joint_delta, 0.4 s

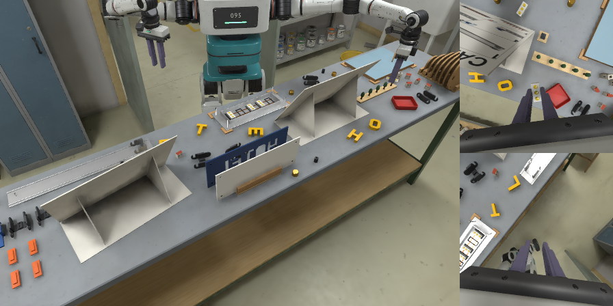R joints 131 77 -103 120 -68 108 77, 330 -350 242, 0 0 -100, -52 -85 0, 32. L joints 120 69 -122 45 -80 95 29, 426 674 171, 0 0 -100, -82 58 0, 21. Torso joints 381. Base. Camera 1579 -142 940, -70 5 -71, 8 100 -1

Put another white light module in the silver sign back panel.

R500501500500500500500500 L630469536540451650524479 B500500500
